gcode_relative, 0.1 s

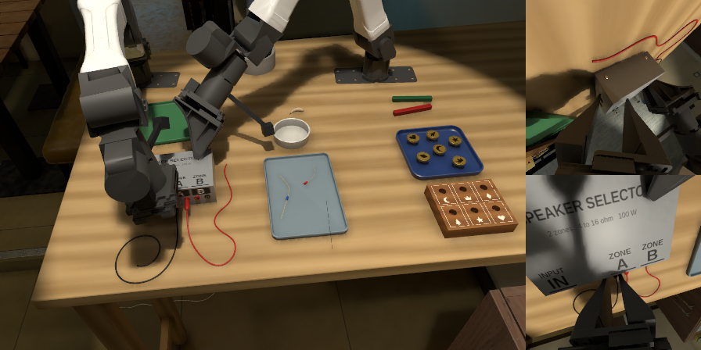R 500 -131 35, 6 19 -98, -14 97 18, 16. L 384 -94 47, 58 -57 -58, 75 11 65, 40. Camera 982 73 620, -68 -5 -73, -3 100 -5

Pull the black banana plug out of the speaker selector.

T1 G91 G1 X1.1 Y0.3 Z0.4 A0.1 B-0.2 C0.0 S16.3
T2 G91 G1 X0.0 Y0.0 Z0.0 A0.0 B0.0 C0.0 S40.0
